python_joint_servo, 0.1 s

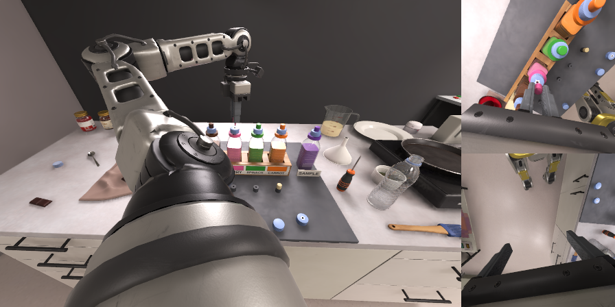R joints 136 26 -96 97 -47 100 -107, 340 -72 380, 0 0 -100, 0 100 0, 110. L joints 59 119 -52 102 -74 97 -9, 221 564 236, 0 0 -100, 4 -100 0, 15. Torso joints 475. Base. Head 74 37. Camera 64 83 462, 22 77 -60, 96 -28 0
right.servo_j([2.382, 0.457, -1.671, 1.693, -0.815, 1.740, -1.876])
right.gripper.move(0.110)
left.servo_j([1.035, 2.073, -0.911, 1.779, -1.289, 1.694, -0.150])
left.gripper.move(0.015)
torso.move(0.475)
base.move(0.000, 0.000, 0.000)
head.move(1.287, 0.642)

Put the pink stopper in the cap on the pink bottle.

left.servo_j([1.039, 2.078, -0.948, 1.789, -1.295, 1.660, -0.155])
left.gripper.move(0.000)
head.move(1.285, 0.642)
